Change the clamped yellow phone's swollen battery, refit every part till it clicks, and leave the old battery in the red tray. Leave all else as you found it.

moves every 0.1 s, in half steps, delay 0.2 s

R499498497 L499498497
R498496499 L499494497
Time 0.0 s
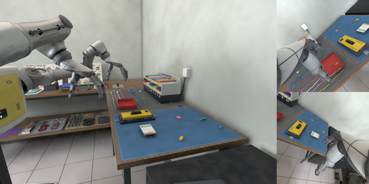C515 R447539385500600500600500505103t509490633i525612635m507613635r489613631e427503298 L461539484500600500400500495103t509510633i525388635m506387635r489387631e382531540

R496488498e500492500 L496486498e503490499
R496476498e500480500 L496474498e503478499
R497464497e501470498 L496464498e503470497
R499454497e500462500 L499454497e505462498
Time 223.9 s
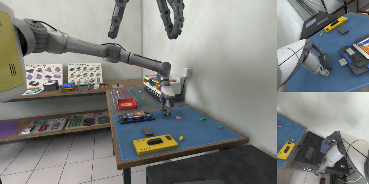C515 R503490327500600500600500505103t509490633i525612635m507613635r489613631e482453240 L537581446492600496470502595043t512491634i517410636m507452568r489454560e457497467

L394486490498496504500t502478498e426464558
L394498490t502478498e428470548
L412514492497498503500t502478498e448484530
L440524494t502478498e470500516
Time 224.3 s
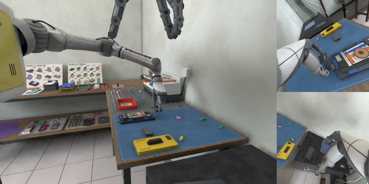C515 R503489327500600500600500505103t509490633i525612635m507613635r489613631e482453240 L522576445491600496469501595043t512491634i517410636m507452568r489454560e444487479

L467532495t502478498
L488526497499500502500t502478498
L496514498t502478498
Lt502478498
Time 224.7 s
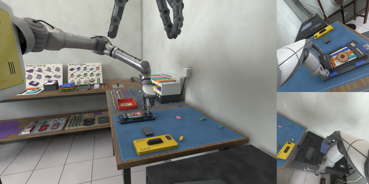C515 R503489327500600500600500505103t509490633i525612635m507613635r489613631e483453240 L509581444490599495468502595043t512491634i517410636m507452568r489454560e435485483

Lt502478498
Lt502478498
L499498497t502484499i500515499
Lt501495500i500505500
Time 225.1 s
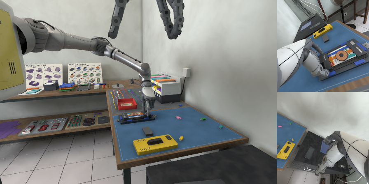C515 R503490327500600500600500505103t509490633i525612635m507613635r489613631e483453240 L508583444490599494468502595043t512490634i517410636m507452568r489454560e436487483

Lt500501500i500499500
hold
Lt500501500i500499500
hold
Lt499503500i500497500
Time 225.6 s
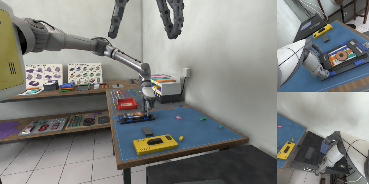C515 R503489327500600500600500505103t509490633i525612635m507613635r489613631e483453240 L509583444490599494468502595046t512493634i517408636m507452568r489454560e436487483

Lt499504500i500496500
Lm500500501r500500501
Lt500501500i500497500m500501506r500502505
Lt500499500m500502508r500501506
L498496499t500499500m500502508r500501506
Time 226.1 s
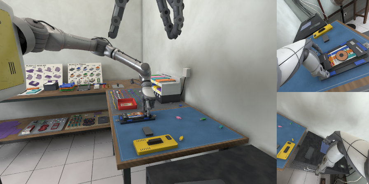C515 R503490327500600500600500505103t509490633i525612635m507613635r489613631e483453240 L509583444490599494468502595052t511496634i517404636m507452568r489454560e436487483

L498492499m500500506r500501506
L499488497m500499504r500501505
L497484497m500499503
L497482497
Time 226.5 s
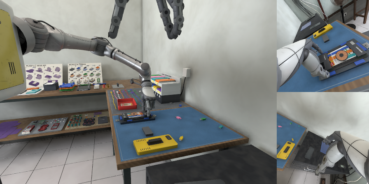C515 R503490327500600500600500505103t509490633i525612635m507613635r489613631e483453240 L509582444490599494468502595051t511495634i517403636m507454577r489456568e436487483

L498482499
L498488499
hold
hold
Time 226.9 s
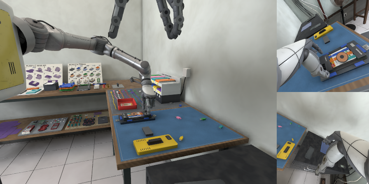C515 R503489327500600500600500505103t509490633i525612635m507613635r489613631e483453240 L508579444490599495468502595051t511495634i517403636m507453580r489456571e435485484

hold
L499498497501496498500t500498500i499502500
L498498499502494496500t501495500i500505500
L496496498502492496500t502491500i500509500
L496496498502492496500t502490500i500510500
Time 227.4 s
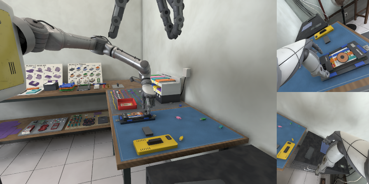C515 R503490327500600500600500505103t509490633i525612635m507613635r489613631e483453240 L509579444490599495466502594050t511495634i516404636m507453580r489456571e435485484

L496498498502490494500t502490500i500510500
L496500498502488494500t501496500i500505500
L496500498502486494500t500497499i500504499m500500499
L496498498502488494500t500503500i500502500m500501500
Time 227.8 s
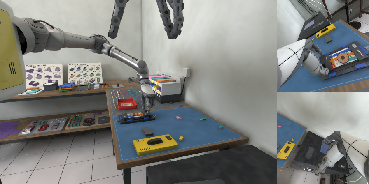C515 R503489327500600500600500505103t509490633i525612635m507613635r489613631e483453240 L508579445494600495460502592032t513483634i516416636m507453580r489456571e432483485

L498498499502488494500t500499500i500503500m500500501
L498498499500490494500t500497500m500500501
L497500497500492496500
L496502498501494498500t500499500i500503500
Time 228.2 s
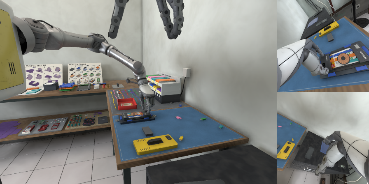C515 R503489327500600500600500505103t509490633i525612635m507613635r489613631e483453240 L509579445498600496452502588030t513483634i516419636m507453580r489456571e430481486

L498502499t500493499i500509498m500500498r500500499
L498502499501498498500t500500501i499500500m500500499r500500501
L499504497501498498500t500499500i500498500m500500501
L497506497i500495501m500500501
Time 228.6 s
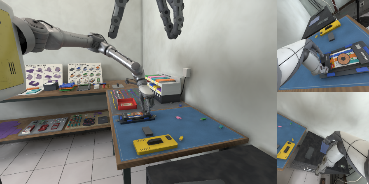C515 R503489327500600500600500505103t509490633i525612635m507613635r489613631e483453240 L509580445499600497449503586022t514478634i516425635m507453579r489456570e428481487

L496510498t500501500
L496512498i500497500
L496516498
L496518498t500502501
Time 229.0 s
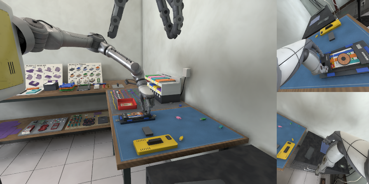C515 R502489327500600500600500505103t509490633i525612635m507613635r489613631e483453240 L509580445500600497448503585024t514477634i517422635m507453580r489456572e428481487

L496522498
L496524498t500501501i500501500
L496528498t500493499i500507499m500500498r500500498
L496530498t501487498i501514498m500500496r500500497
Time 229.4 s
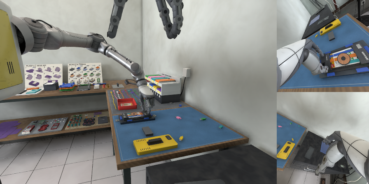C515 R502489327500600500600500505103t509490633i525612635m507613635r489613631e483453240 L509581445500600498448502585024t514477633i517420635m507453580r489456572e429481487

Lt501483497i502516497r500500497
Lt501483497i502516497m500500497r500500497
L497530497t501486498i501507499m500500497r500500497
Lt499504502i498486503m500500502r500500503
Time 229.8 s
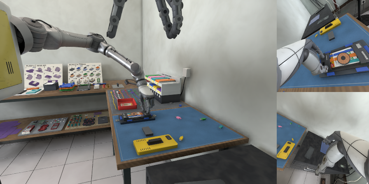C515 R502489327500600500600500505103t509490633i525612635m507613635r489613631e483453240 L508581445500600499448501585016t515475633i518432633m507453576r489456569e429481486

Lt499506502m500500505
Lt499507503i498484503
Lt499506502i498484502r500500501
Lt499505502i498484502
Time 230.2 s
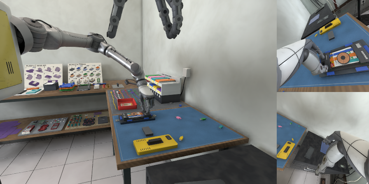C515 R502489327500600500600500505103t509490633i525612635m507613635r489613631e483453240 L509581445499600499448501585017t514476633i518431634m507453579r489456571e429481486

Lt499505502i498485502
L501502503500500500500i498486502
Li498487501
Lt499505501i499490501
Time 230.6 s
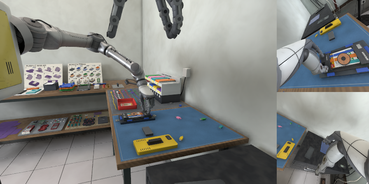C515 R502489326500600500600500505103t509490633i525612635m507613635r489613631e483453240 L509581445499600499448501585022t514477634i517423635m507453580r489456571e430481486

Lt500498499i499494500
Lt501497499i499495500
R497500497 L497496497t501497499i499497500
Li499498500
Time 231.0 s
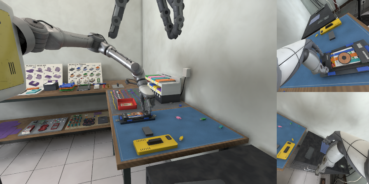C515 R503489327500600500600500505103t509490633i525612635m507613635r489613631e483453240 L509581446500600498448501585030t513481635i516415636m507453580r489456571e429481487

Li500503500
Li501507500
hold
Lt500501500i501503500
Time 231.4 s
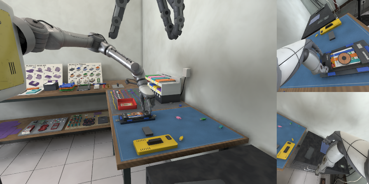C515 R503490327500600500600500505103t509490633i525612635m507613635r489613631e483453240 L509580445499600499448501585029t514479634i515415636m507453580r489456571e429480487

hold
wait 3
L497494497
L497486497
L499486497
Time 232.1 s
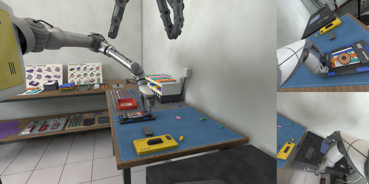C515 R503490327500600500600500505103t509490633i525612635m507613635r489613631e483453240 L509580445499600499448501585027t514480634i516419636m507453580r489456571e429480487

hold
hold
hold
hold
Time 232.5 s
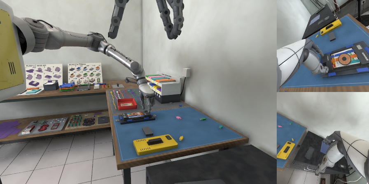C515 R503490327500600500600500505103t509490633i525612635m507613635r489613631e483453240 L509579445499600499448501585027t514480634i516419636m507453580r489456571e428479487

L500484485500502500500t500499500i500503500
L500472468t501495500i500507500
L506474438499506502500
L510486413499510502500t501495500i500507500
L512496399497510501500t501495500e551510476
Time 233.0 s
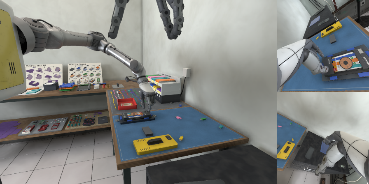C515 R503490327500600500600500505103t509490633i525612635m507613635r489613631e483453240 L510575441499600499449501586023t514477634i516423636m507453580r489456571e429478487

L511498396497510501500t500498499i500503499e557508472
L511498396497510501500t500494499i500506498m500500499e558510470
L511498396497512501500t501498500i500500499m499500500e560514466
L511498396497512501500i500499500
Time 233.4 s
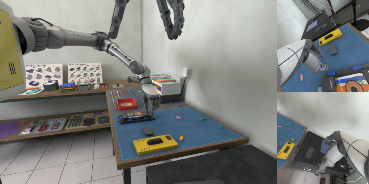C515 R503490327500600500600500505103t509490633i525612635m507613635r489613631e483453240 L512575421497600497455501589015t515472634i517429635m507453580r489456571e437479483

L512498394497510501500m500500501
L513496395497510501500
L511498396497510501500
L511500401497510501500e558514448
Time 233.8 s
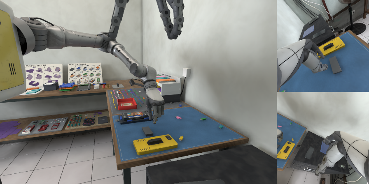C515 R503490327500600499600500505103t509490633i525612635m507613635r489613631e483453240 L515575400496600496463502593013t515470634i517429635m507453580r489456571e449481475

L510502409497510501500
L506508433
L502516460
L498512484498502499500
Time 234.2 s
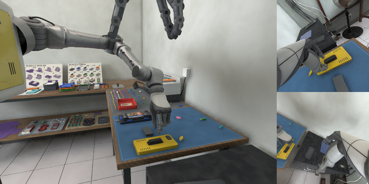C515 R503490327500600500600500505103t509490633i525612635m507613635r489613631e483453240 L518575380494600495470503595013t515470634i517429635m507453580r489456571e461485465

L497506497
L498500499
hold
hold
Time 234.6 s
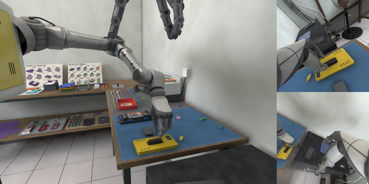C515 R503490327500600500600500505103t509490633i525612635m507613635r489613631e483453240 L518578377494600494471504596013t515470634i517429635m507453580r489456571e464487462

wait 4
L497498501
hold
hold
hold
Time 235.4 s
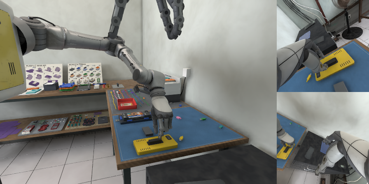C515 R503490327500600500600500505103t509490633i525612635m507613635r489613631e483453240 L518578377494600494471504595013t515470634i517429635m507453580r489456571e464487462

L486512496501498498500
L478524495
L479530498500498500500
L488526497
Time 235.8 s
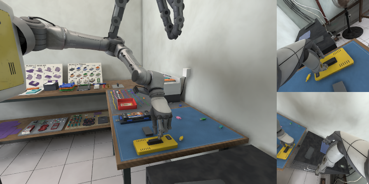C515 R503490327500600500600500505103t509490633i525612635m507613635r489613631e483453240 L517579377495600495470504595013t515470634i517429635m507453580r489456571e463488462

L494516498
hold
hold
hold
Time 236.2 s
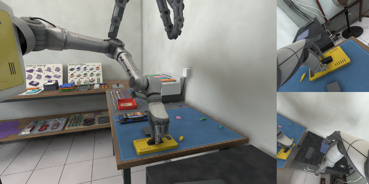C515 R503490327500600500600500505103t509490633i525612635m507613635r489613631e483453240 L515584377494600494469504595013t515470634i517429635m507453580r489456571e463491462

L498500499t501496500i500502500
Lt501495500i500503500
Lt501495500
L496500498t501495500i500503500
Lt501495500i500499500
Lt501495500
